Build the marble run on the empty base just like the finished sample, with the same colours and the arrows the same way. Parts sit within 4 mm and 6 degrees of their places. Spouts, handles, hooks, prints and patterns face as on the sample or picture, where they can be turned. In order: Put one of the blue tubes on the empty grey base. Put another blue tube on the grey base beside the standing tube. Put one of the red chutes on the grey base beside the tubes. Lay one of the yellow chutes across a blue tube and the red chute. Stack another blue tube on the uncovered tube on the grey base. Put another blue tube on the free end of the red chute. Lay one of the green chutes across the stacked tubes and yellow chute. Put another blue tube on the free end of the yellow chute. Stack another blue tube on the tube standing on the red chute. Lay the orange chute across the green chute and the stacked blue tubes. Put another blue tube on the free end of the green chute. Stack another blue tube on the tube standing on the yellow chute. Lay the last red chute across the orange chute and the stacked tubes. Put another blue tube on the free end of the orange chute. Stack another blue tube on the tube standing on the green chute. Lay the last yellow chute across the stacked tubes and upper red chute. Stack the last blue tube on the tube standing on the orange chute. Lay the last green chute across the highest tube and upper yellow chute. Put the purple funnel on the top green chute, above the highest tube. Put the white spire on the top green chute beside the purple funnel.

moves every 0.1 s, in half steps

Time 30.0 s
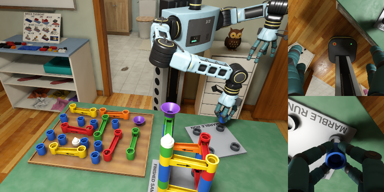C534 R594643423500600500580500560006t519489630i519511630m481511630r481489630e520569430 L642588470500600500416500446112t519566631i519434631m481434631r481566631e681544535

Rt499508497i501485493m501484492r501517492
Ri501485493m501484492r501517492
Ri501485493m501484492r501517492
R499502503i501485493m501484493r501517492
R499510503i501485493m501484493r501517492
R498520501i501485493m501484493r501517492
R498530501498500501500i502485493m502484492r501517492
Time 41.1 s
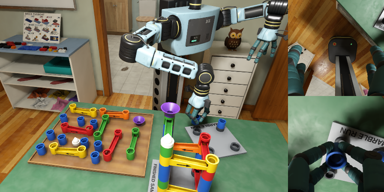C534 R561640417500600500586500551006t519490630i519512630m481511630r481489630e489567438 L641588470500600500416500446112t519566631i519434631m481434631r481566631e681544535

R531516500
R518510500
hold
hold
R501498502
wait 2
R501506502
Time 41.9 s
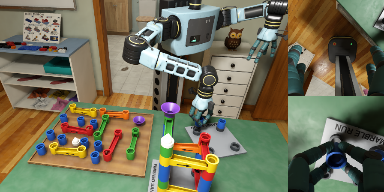C534 R564642416500600500586500551006t519490630i519512630m481511630r481489630e493568437 L641588470500600500416500446112t519566631i519434631m481434631r481566631e681544535

R502514504e507500496
R500526504e509500495
R500534504
R499534503
R499530503
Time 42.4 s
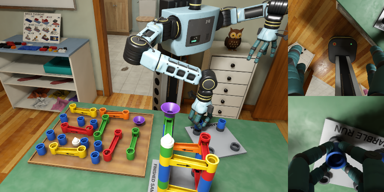C534 R564647416500600500586500551006t519490630i519512630m481511630r481489630e494569436 L641588470500600500416500446112t519566631i519434631m481434631r481566631e681544535

R501524502
R499522503
R499520503
R499518503
R499520503
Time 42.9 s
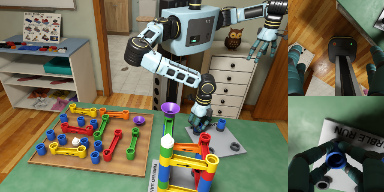C534 R564651416500600500586500551006t519490630i519512630m481511630r481489630e495570436 L641588470500600500416500446112t519566631i519434631m481434631r481566631e681544535

R499522503
R499520503
R499518503
R499510503
R499504503
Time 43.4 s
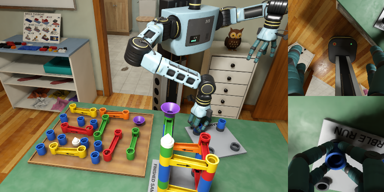C534 R564652416501600499586500551005t519490630i519511629m481511630r481489630e495570435 L641588471500600500416500446112t519566631i519434631m481434631r481566631e681544535

hold
R499504503
hold
R499504503
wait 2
Rt500505498i500492497m500491497r500508497
R499502503t500499500i500499500m500499500r500499500
R499500503t500498500i500502500m500502500r500498500
Rt500496500i500504500m500504500r500496500
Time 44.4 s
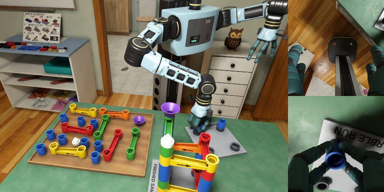C534 R565652416500600500586500551009t519488630i519513630m481512630r481486630e495570436 L641588470500600500416500446112t519566631i519434631m481434631r481566631e681544535

Rt499489500i500512500m500511500r500490500
R499496503t499496500i500504500m500504500r500497500
R499484503t499487501i500514501m500514501r500487501
R497470504500502500500t500493501i500507501m500508501r500493501
R490452503t500484501i500516501m500517501r500484501
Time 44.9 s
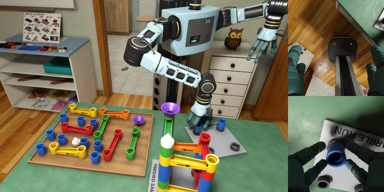C534 R564649416500600500586500551035t519474631i519526631m481525631r481475631e494570436 L641588470500600500416500446112t519566631i519434631m481434631r481566631e681544535

R474438502500504500500t500495500i500505500m500506500r500495500
R439444500500508500500t500486500i500514500m500515500r500485500
R402462501500514500500t500496500i500505500m500505500r500495500
R373482502501518502500t500485500i500516500m500515500r500484500
R360492502501520502500t500496500i500505500m500505500r500495500
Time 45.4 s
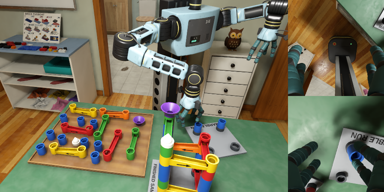C534 R548641416501600500590499544066t519459632i519541631m481540632r481460632e481567443 L641588470500600500416500446112t519566631i519434631m481434631r481566631e681544535

R356498504501522502500t500485500i500515500m500515500r500485500
R353500503501522502500t500495500i500506500m500506500r500494500
R353502503501520502500t500485499i500516499m500516499r500484499
R353500503499520503500t500494499i500507499m500507499r500493499
R353500503499520503500t500485499i500515499m500515499r500485499
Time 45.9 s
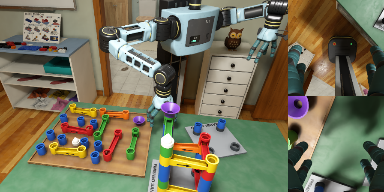C534 R519641416501600500595499531094t519444631i519555631m481555631r481445631e464566462 L641588470500600500416500446112t519566631i519434631m481434631r481566631e681544535

R353500503499522503500t500495500i500506500m500506500r500494500e454498595 Le499498498
R353500503500522500500t500487497i500514497m500514497r500486497e464502588
R355500502500522500500t500496500i500505500m500505500r500495500e470500583
R356502504500520500500t500487494i500514494m500514494r500486494e480502571
R354502505499520503500t500499500i500502500m500502500r500497500
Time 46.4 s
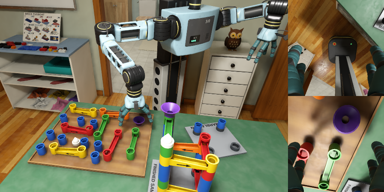C534 R490641416501600500599499516112t519429628i519570628m481570629r481430629e456566481 L641588470500600500416500446112t519566631i519434631m481434631r481566631e681544535

R354500505499520503500t500488493i500513493m500513493r500487493
R353500503499520503500t500489494i500511493m500511493r500489493
R355500502501522502500e496504531
R355500502501522502500
R358500503501520502500
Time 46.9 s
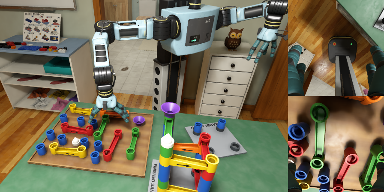C534 R460642416501600501600499502112t519418622i519581621m481581622r481419622e454566489 L641588470500600500416500446112t519566631i519434631m481434631r481566631e681544535

R361500501499520503500t500500499
R370500501499518503500
R382504502499518503500e503510483
R398508503499514503500
R415514501499512503500
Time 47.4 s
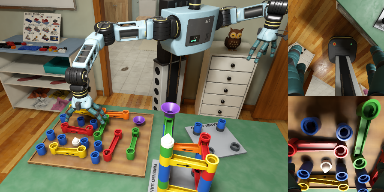C534 R436643417501600501599499490112t519418621i519582621m481582621r481418621e455567488 L641588470500600500416500446112t519566631i519434631m481434631r481566631e681544535

R430516500499510503500
R445516499499508503500
R460512500499506503500
R474508502
R483504502
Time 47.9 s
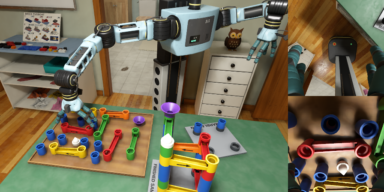C534 R426646416500600501599500485112t519418621i519582621m481582621r481418621e455568483 L641588470500600500416500446112t519566631i519434631m481434631r481566631e681544535

R492500502498502501500
hold
hold
R503504501
R503510501
R502520499
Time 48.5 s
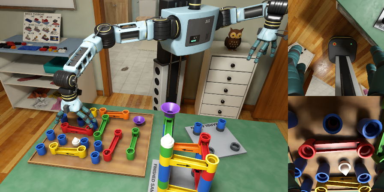C534 R426647416500600500599500485112t519418621i519582621m481582621r481418621e456569483 L641588470500600500416500446112t519566631i519434631m481434631r481566631e681544535

R502526499
R502530499
R500528500t500507505i500493505m500494504r500506504
R501522502t500513509i500487509m500488508r500512508
R501514502i500488508m500489507r500511507
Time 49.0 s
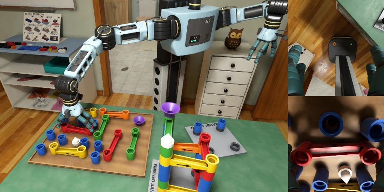C534 R426653415500600500599500484112t519424625i519577625m481578624r481422624e456570480 L641588470500600500416500446112t519566631i519434631m481434631r481566631e681544535

Rt500502501i500497501m500496502r500504502
Rt500503500i500494502m500493503r500507503
R499506503t500505501i500490503m500489504r500511504
Ri500490504
hold
hold
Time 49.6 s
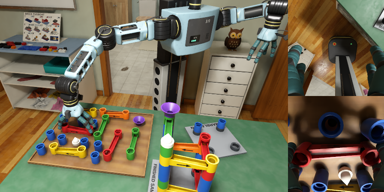C534 R426653416500600500599500485112t519427626i519574626m481574626r481425626e456570480 L641588470500600500416500446112t519566631i519434631m481434631r481566631e681544535

R501492502m500491504
R501478502t499505502e497500513
R501454502e495494516
R505428502500498500500e493488522
R528412502e491478527
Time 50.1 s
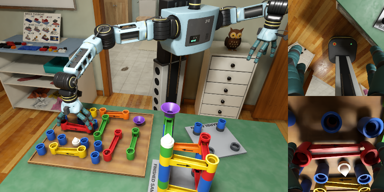C534 R426646415500600500599500485112t519427626i519574626m481574626r481426626e456569482 L641588470500600500416500446112t519566631i519434631m481434631r481566631e681544535

R556410496500496500500e492480529
R589432490500494500500e494484528
R615458484500492500500e497490515
R632480482500490500500e498490505
R640492480500490500500e502496490
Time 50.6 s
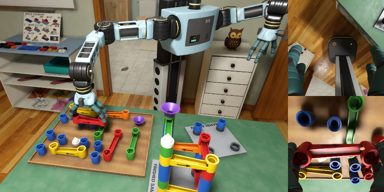C534 R445636412499600500599501490112t519427626i519574626m481574626r481426626e455566487 L641588470500600500416500446112t519566631i519434631m481434631r481566631e681544535

R644496483500490500500e503498483
R646498482501490497500
R646498482501490497500
R646498482501490497500
R646500482499490498500
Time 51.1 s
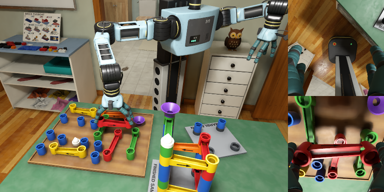C534 R474636408499600500600501496112t519427626i519574626m481574626r481426626e456565482 L641588470500600500416500446112t519566631i519434631m481434631r481566631e681544535

R646500482499490498500
R644500483499490498500
R643498481501490497500
R643498481501490497500
R643498481501490497500
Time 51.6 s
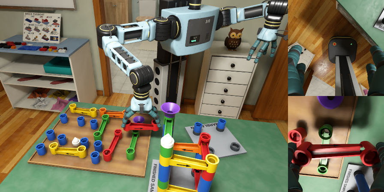C534 R502636403500600500600500503112t519427626i519574626m481574626r481426626e461565468 L641588470500600500416500446112t519566631i519434631m481434631r481566631e681544535

R644498483500490500500
R642498483500490500500
R642498483499490498500
R641498482499490498500e577502413
R643498481499492498500e587498415
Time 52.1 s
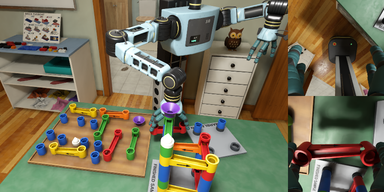C534 R531636399499600501600501510112t519427626i519574626m481574626r481426626e473566451 L641588470500600500416500446112t519566631i519434631m481434631r481566631e681544535

R643496481499492498500
R641496482499490498500
R641498482499490498500t498505503i501491504m501492504r501509504
R639498483499490498500
R635500483497492499500
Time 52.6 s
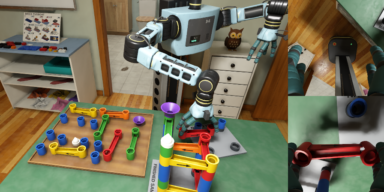C534 R559636395500600501599500516112t518427627i519574626m481574626r481426626e493566436 L641588470500600500416500446112t519566631i519434631m481434631r481566631e681544535

R624504484497492499500
R610510486497492499500
R594520490
R577526492499494498500
R560530494
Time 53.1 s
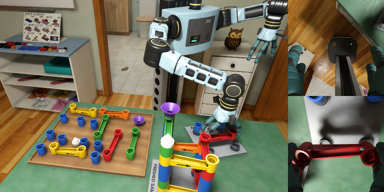C534 R580639392499600501598500520112t518427627i519574626m481574626r481426626e514569430 L641588470500600500416500446112t519566631i519434631m481434631r481566631e681544535

R546530494499496498500
R532524497
R521516498
R513508500
hold
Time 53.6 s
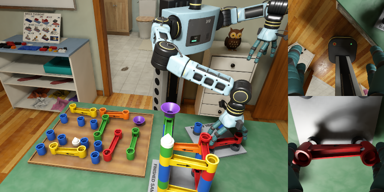C534 R586644391500600500598500522112t518427627i519574626m481574626r481426626e521571430 L641588470500600500416500446112t519566631i519434631m481434631r481566631e681544535

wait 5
R496498502
hold
hold
hold
hold
R498502501
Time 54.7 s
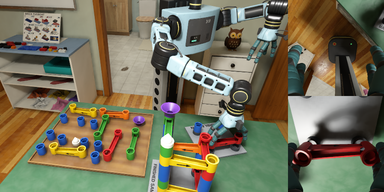C534 R586644391500600500598500522112t518427627i519574626m481574626r481426626e521571430 L641588470500600500416500446112t519566631i519434631m481434631r481566631e681544535

R497508499
R497516499501500502500
R499520498
R500522500
R498520501
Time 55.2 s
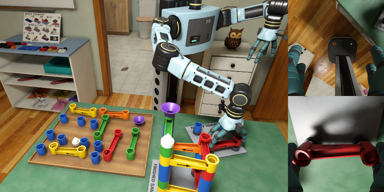C534 R585647390499600501598501522112t518427627i519574626m481574626r481426626e523573430 L641588470500600500416500446112t519566631i519434631m481434631r481566631e681544535

R499518503
R499516503
R499516503
R499518503
R499518503
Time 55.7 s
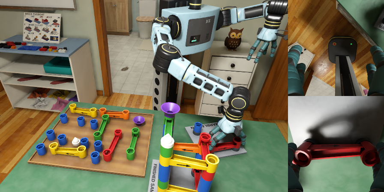C534 R585650390500600501598500522112t518427627i519574626m481575626r481426626e523574430 L641588470500600500416500446112t519566631i519434631m481434631r481566631e681544535

R499520503
hold
R498518501
R498510501t500505502m500490504r500511505
R498504501
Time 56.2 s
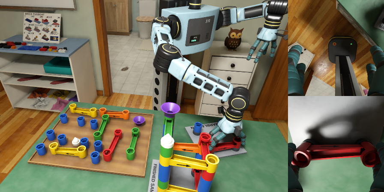C534 R586650390499600500598500522112t519426626i519574626m481574626r481425625e524575430 L641588471500600500416500446112t519566631i519434631m481434631r481566631e681544535

R498502501
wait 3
Rt500503501i500496502m500495502r500505502
R496502502t500499500i500501500m500499500r500499500
Rt500498498i500502498m500502498r500498498
R496500502t500496497i500504497m500504497r500496497
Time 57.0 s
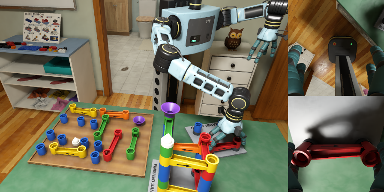C534 R585650390499600501598501522112t519425625i519576625m481576625r481423624e524574430 L642588470500600500416500446112t519566631i519434631m481434631r481566631e681544535

R499498503t500492494i500507495m500507495r500493495
R499494503t499492495i500508495m500508495r500493496
R497484504t499495497m500506497r500496498
R494474505i500503498m500503498
R479462511500502500500i500501500m500501500
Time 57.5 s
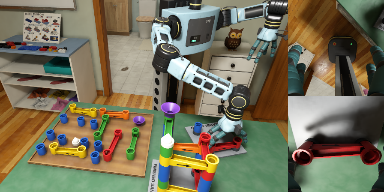C534 R585648391499600501598501522112t518418621i519583621m481583620r481417620e523574430 L641588470500600500416500446112t519566631i519434631m481434631r481566631e681544535

R457456517500504500500t500501501i500499501m500499501
R425464529500508500500t500505503i500493504m500494504r500506504e413472506
R397478539500510500500t500502502i500497502m500497502r500503502
R378490547500510500500t500506504i500492505m500491505r500509505
R369496551502512499500t500499500i500501500m500500499r500500499
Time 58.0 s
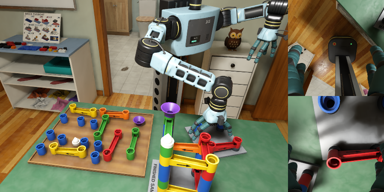C534 R568643396500600499599500516112t518422624i519577624m481577624r481422624e505569432 L641588470500600500416500446112t519566631i519434631m481434631r481566631e681544535

R365500553503512501500t500499499m500501499r500499499
R365500553503512501500i500503498
R364500554501512502500
R364500554501512502500
R364502554501512502500
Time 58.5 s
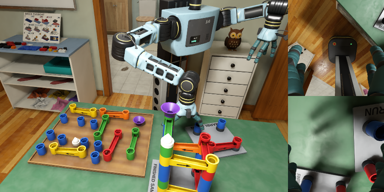C534 R541643406500600500600500508112t518420622i519580623m481580622r481420622e480568444 L641588470500600500416500446112t519566631i519434631m481434631r481566631e681544535

R364502554503512501500
R365502553503512501500
R365500553501514502500
R365500553501514502500
R364500554501512502500
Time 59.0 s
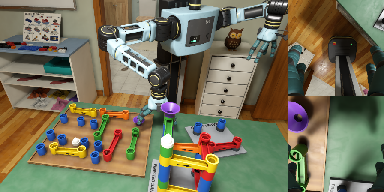C534 R514643416500600500600500499112t518420622i519580623m481580622r481420622e462566465 L641588470500600500416500446112t519566631i519434631m481434631r481566631e681544535

R365500553501512502500e450488618
R365500553501512502500e461490617
R367500552501512502500e472490613
R365500553501512502500e481486608
R365500553501512502500e489486602
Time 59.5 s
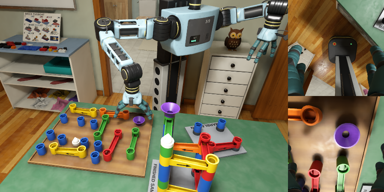C534 R487643426500600500600500491112t518420622i519580623m481580622r481420622e454563489 L641588470500600500416500446112t519566631i519434631m481434631r481566631e681544535

R365498553501512502500e495486599
R367500552500512500500e501488585
R367500552500512500500e504490579
R367500552501514502500e506492564
R367500552499514503500e509492561
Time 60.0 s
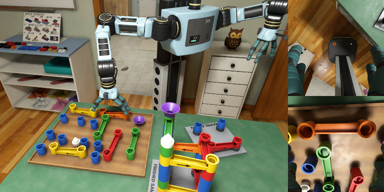C534 R460644436501600500598499483112t518420622i519580623m481580622r481420622e454561506 L641588470500600500416500446112t519566631i519434631m481434631r481566631e681544535

R370498553499512503500e508496547
R373500551499512503500e507504535
R382498547501510502500
R394502543501510502500e503494510
R409504538501508502500e501488502
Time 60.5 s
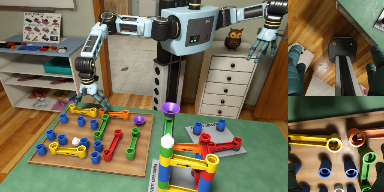C534 R436644445501600500597500475112t518420622i519580623m481580622r481420622e456561514 L641588470500600500416500446112t519566631i519434631m481434631r481566631e681544535

R422506531499508503500e499488494
R435506527e499494494
R447508523498506501500e499506498
R462506517
R473504514
